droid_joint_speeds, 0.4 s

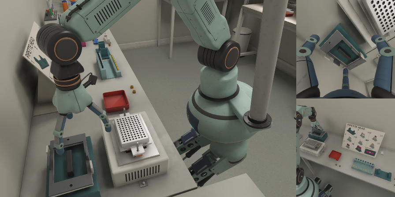R joints -28 24 84 -6 63 -86, 468 250 158, 1 0 -100, -45 89 -1, 140, tips 0 -78 146, 67 39 146, -67 39 146. Torso joints 192. Base. Camera 351 721 587, -13 -80 -59, -99 16 0

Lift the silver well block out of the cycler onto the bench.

[-0.12, -0.47, 0.73, -0.03, -0.23, -1.28, 0.01, 0.000, 0.000, 0.000, 0.000, 0.000, 0.000, 0.000, 0.000, 0.000, 0.000, 0.000, 0.000, 0.000]
